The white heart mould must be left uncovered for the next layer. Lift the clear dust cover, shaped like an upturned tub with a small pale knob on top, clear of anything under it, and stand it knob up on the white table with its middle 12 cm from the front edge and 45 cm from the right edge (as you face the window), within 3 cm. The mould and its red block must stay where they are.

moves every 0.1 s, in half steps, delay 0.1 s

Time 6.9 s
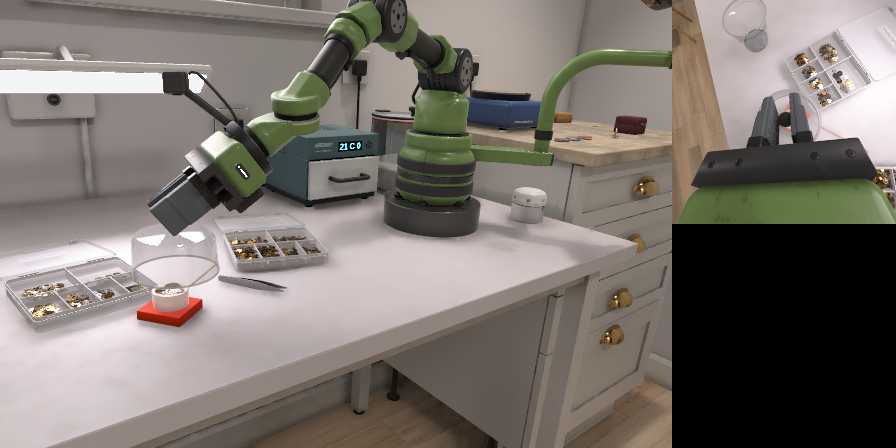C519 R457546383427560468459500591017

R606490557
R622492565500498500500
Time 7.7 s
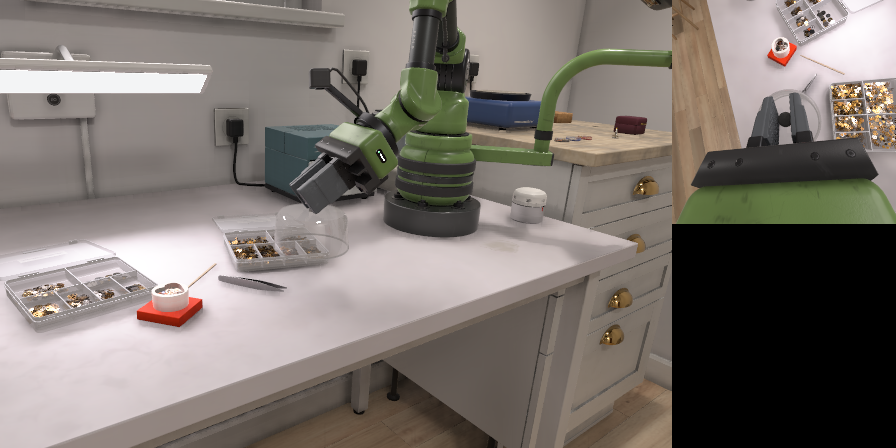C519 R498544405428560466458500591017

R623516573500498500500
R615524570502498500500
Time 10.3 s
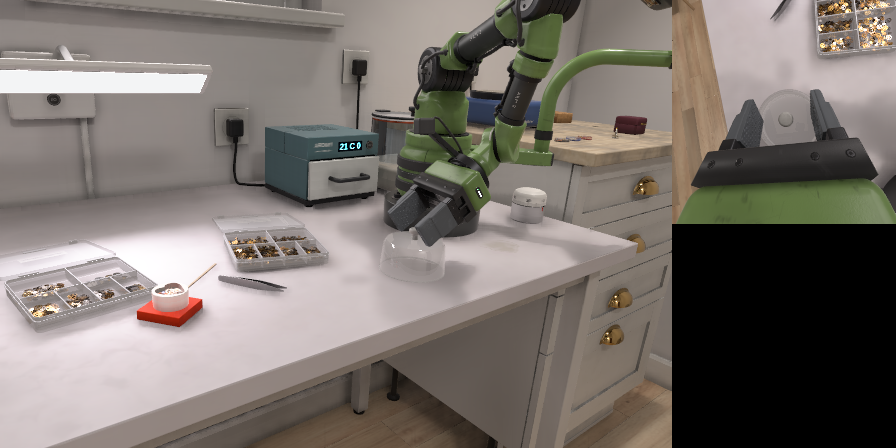C519 R529558423428560465456500590060

R531414500500500500513
R537418503
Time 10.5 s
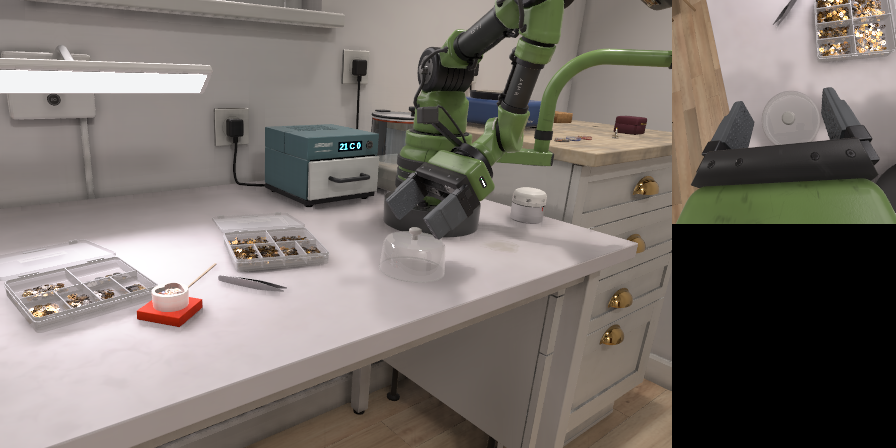C519 R530553423428560465456500590085

R539432503
R529456503
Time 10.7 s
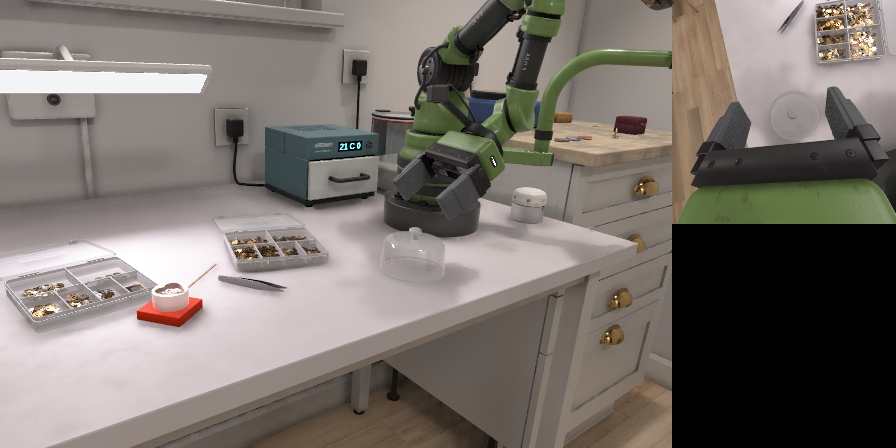C519 R534544423428560465456500590094

hold
hold
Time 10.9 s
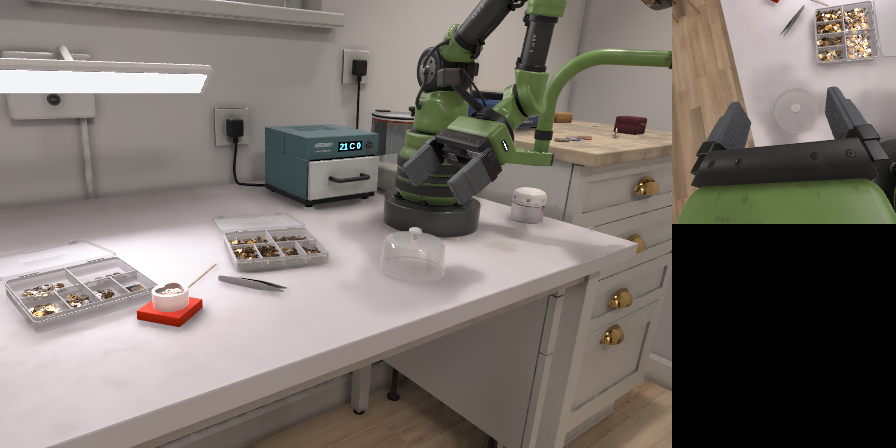C519 R536541423428560465456500590094

hold
hold
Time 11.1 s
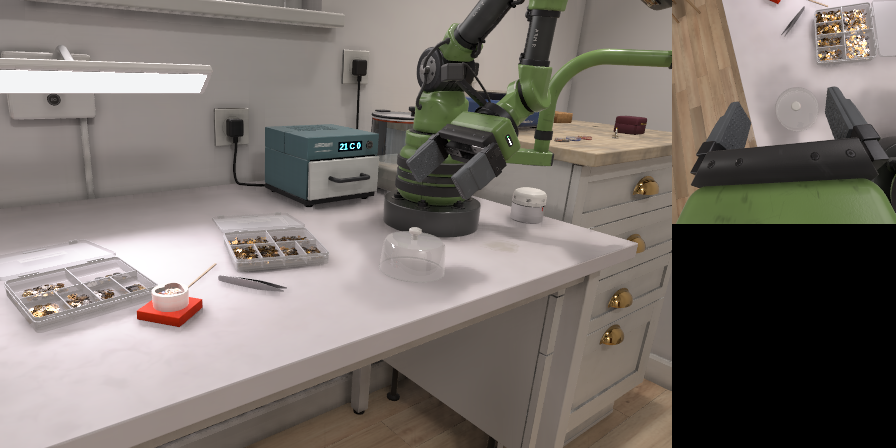C519 R536540424428561465456500590094

hold
hold
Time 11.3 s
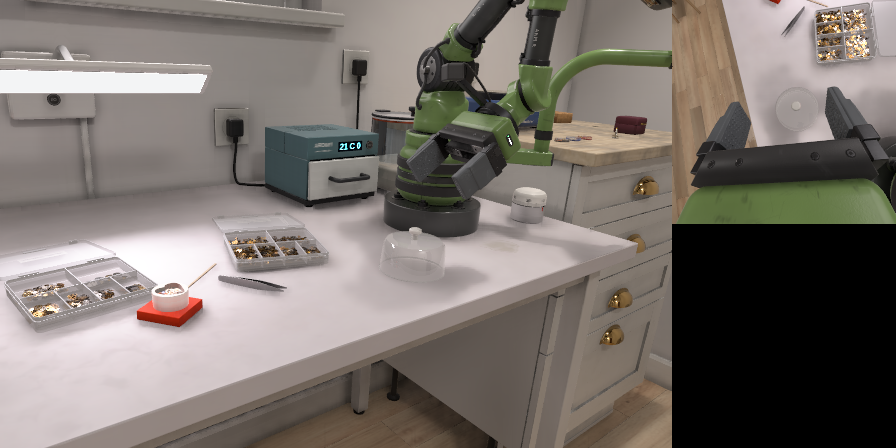C519 R536540424428560465456500590094

hold
hold
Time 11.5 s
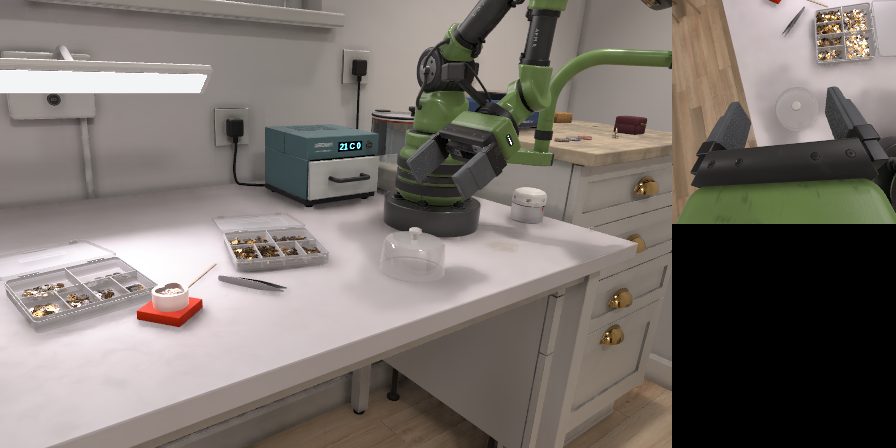C519 R536540424428560465456500590094

hold
hold
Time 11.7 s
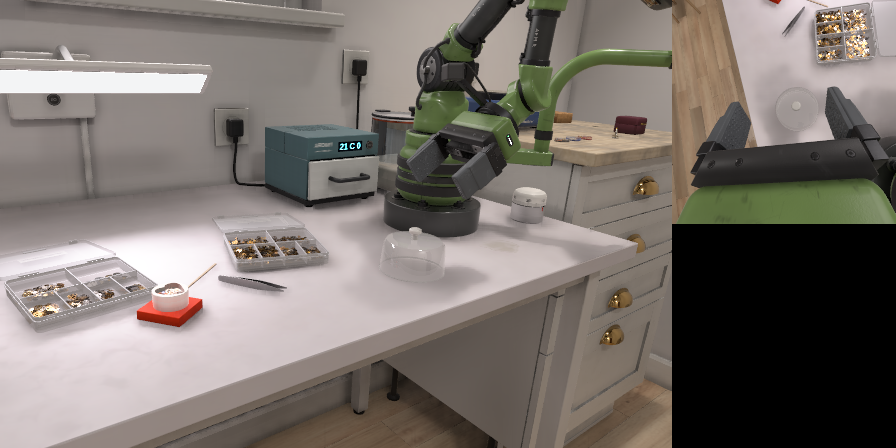C519 R536540424428560465456500590094

hold
hold
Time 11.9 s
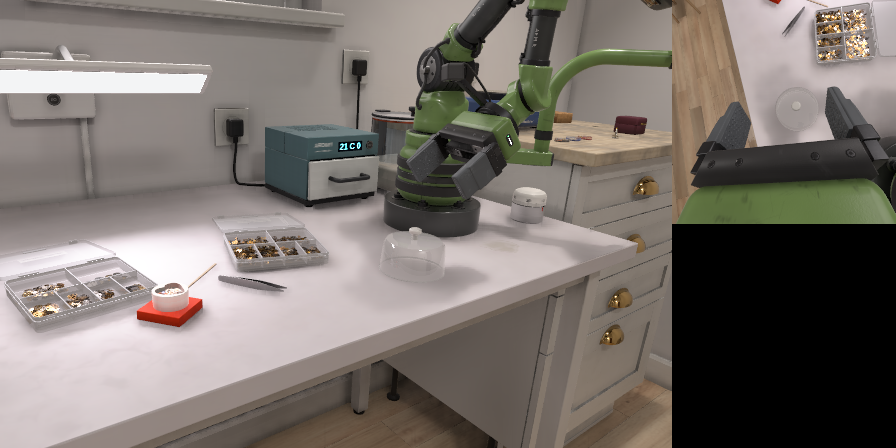C519 R536540424428560465456500590094

done
